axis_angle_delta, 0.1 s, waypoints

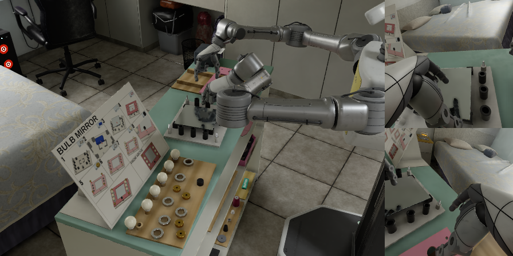R 723 -178 929, -16 26 -95, 83 55 1, 53, tips 11 3 134, 16 98 135, 7 47 80, -11 43 71. L 634 -18 917, 17 -26 -95, -84 -54 -1, 53, tips 11 -3 134, 16 -98 136, 7 -47 80, -11 -43 71. Base. Camera 243 1255 1740, 29 -76 -59, -93 -36 -1

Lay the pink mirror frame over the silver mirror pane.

right position: -5.7 -14.5 -0.8; rotation: -0.01 0.03 -1.00 20.0; gripper: 5.3; thumb: 0.0 0.0 0.0; index: 0.0 0.0 0.0; middle: 0.0 0.0 -0.1; ring: 0.0 0.0 -0.1
left position: 0.2 -9.6 -1.4; rotation: -0.02 0.00 -1.00 25.3; gripper: 5.3; thumb: 0.1 0.0 0.0; index: 0.0 0.0 0.0; middle: 0.0 0.0 0.0; ring: 0.0 0.0 0.0
base: 0.0 0.1 0.0
